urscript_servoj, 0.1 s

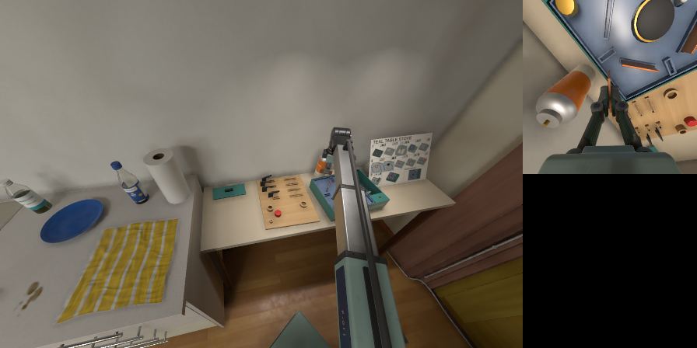R joints -36 95 193 193 0 -91 -83, 745 504 138, 6 4 -100, -87 -49 -7, 3. Torso joints 596. Base. Camera 10 231 789, 48 53 -70, 74 -67 0
servoj([-0.6290, 1.6651, 0.193, 0.193, -0.0038, -1.5936, -1.4557])
rq_move(248)
set_torso([0.596])
set_base([0.000, 0.000, 0.0000])

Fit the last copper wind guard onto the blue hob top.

servoj([-0.5578, 1.6659, 0.195, 0.195, -0.0058, -1.6311, -1.4311])
rq_move(255)
